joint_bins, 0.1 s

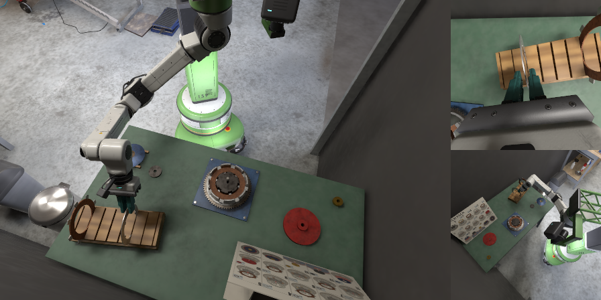R joints 86 57 -62 84 -129 78 2, 807 -416 144, 49 -17 -86, -33 -94 0, 16. Torso joints 456. Base. Camera 1136 -158 970, -49 13 -86, 24 97 1

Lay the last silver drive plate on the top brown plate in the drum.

128 128 128 128 128 128 128 45 128 128 128 128
